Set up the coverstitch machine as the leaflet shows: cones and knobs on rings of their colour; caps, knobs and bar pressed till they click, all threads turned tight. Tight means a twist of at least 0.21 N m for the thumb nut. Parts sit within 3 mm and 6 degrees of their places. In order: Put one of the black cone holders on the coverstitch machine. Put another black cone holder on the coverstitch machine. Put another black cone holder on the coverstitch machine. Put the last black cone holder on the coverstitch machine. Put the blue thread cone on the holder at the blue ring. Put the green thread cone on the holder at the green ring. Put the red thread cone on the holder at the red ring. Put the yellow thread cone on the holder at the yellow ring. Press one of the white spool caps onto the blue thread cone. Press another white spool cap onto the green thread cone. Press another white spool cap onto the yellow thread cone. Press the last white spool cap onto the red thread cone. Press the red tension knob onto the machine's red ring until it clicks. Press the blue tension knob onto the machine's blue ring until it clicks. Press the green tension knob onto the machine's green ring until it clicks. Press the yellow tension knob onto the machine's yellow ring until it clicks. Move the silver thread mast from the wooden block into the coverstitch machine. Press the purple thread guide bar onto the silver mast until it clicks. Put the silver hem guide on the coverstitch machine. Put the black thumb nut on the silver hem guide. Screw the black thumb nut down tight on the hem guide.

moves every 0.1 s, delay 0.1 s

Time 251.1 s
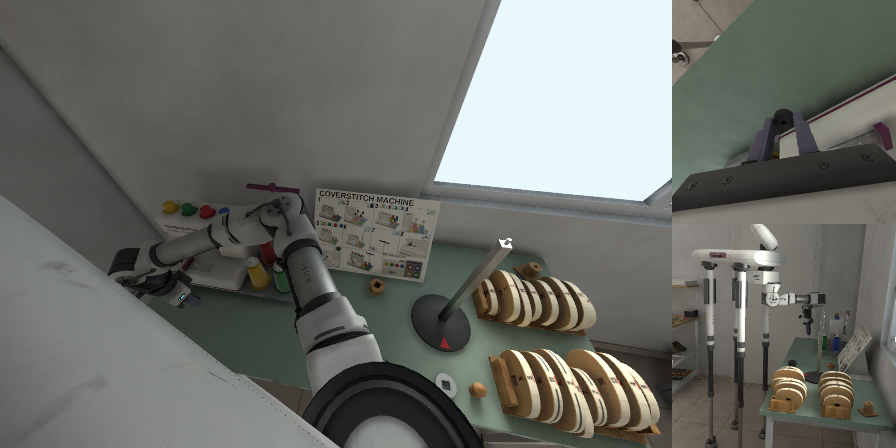C546 R394658329508599514411500546027e477578329 E529546

R491490521500482500500
R491490523500482500500
R490489524500481500500
R490488525500481501500
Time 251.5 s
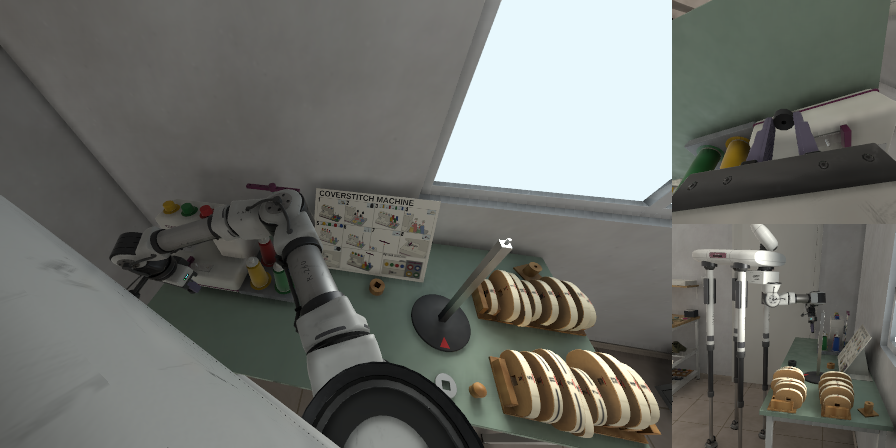C546 R391654338503599515402500520027e476576329 E529546

R489488525501482501500
R489489526501482500500
R489489525500481500500
R490489525500481500500
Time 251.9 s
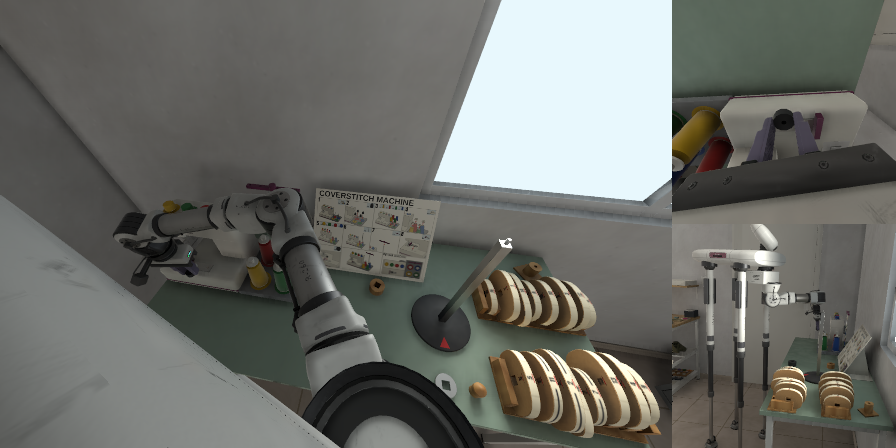C546 R386649350499599516400500492027e474575328 E529546

R491491523501482501500
R492493519501484501500
R495497512500488500500
R497499506500492500500
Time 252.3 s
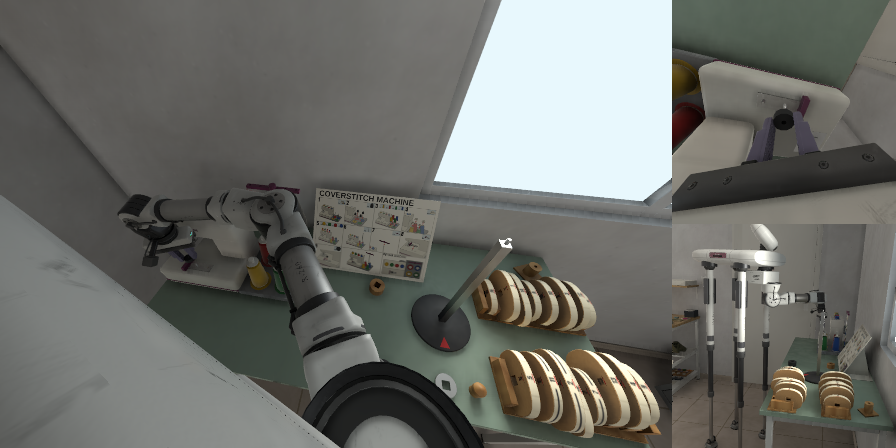C546 R382645359494599515406500467027e472576327 E529546

hold
R500500501500499500500
hold
hold
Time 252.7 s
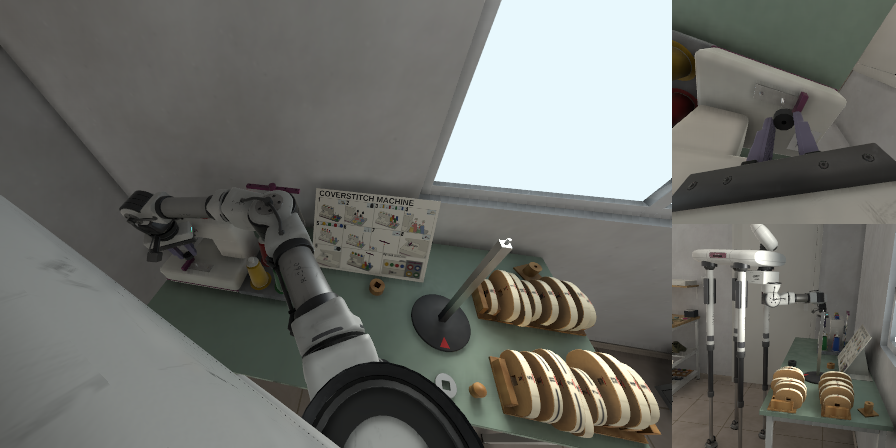C546 R382645360494599515408500462027e472576327 E529546

hold
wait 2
R500509500
R499518500
R499520500501499499500
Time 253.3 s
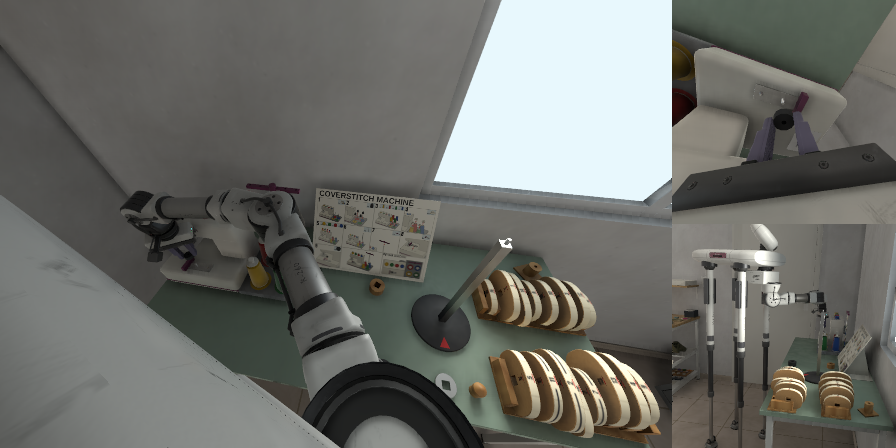C546 R382648360494599515408500462027e471578327 E529546

R500517501
R500513500
R500510500
R500508500
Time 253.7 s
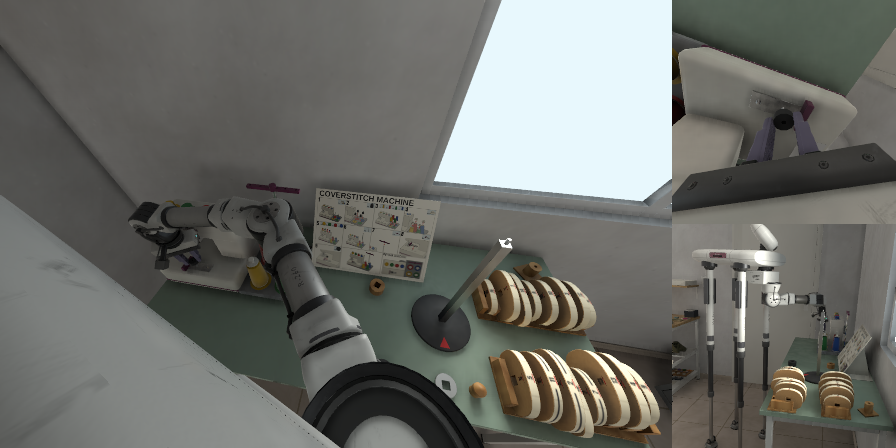C546 R382654360495599515408501461027e470581327 E529546

R500508500
hold
hold
R500502500500508500500
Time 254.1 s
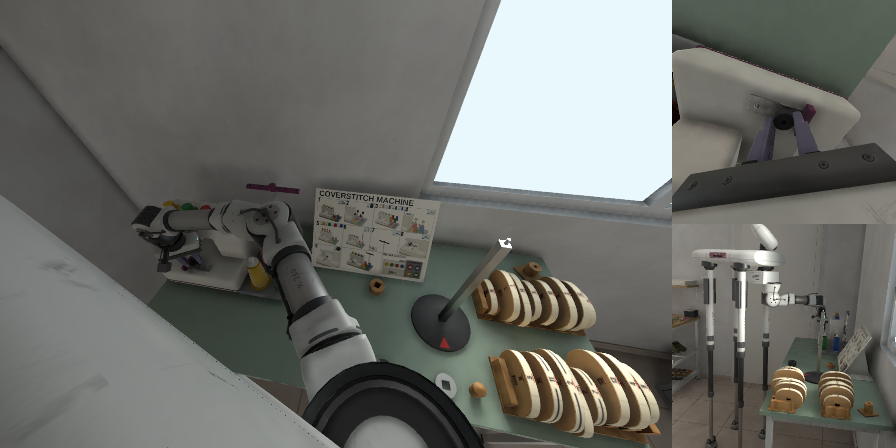C546 R381656360494599516408501461027e470582327 E529546

R500502500500516500500
R500502500499519500500
R500502500499520500500
R500502500500520500500
